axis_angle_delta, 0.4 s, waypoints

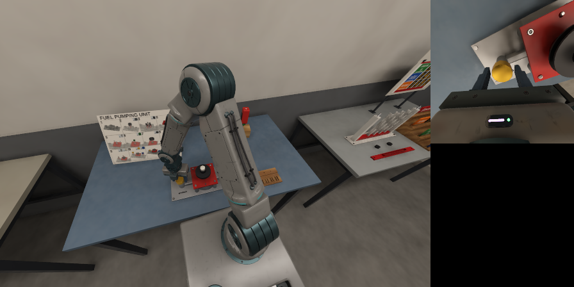R 390 200 77, 0 0 -100, -38 -93 0, 54. Base. Camera -2 128 759, 63 -19 -75, -29 -96 0

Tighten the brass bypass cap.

position: 0.0 0.0 0.1; rotation: 0.00 0.00 1.00 51.4
base: 0.0 0.0 0.0
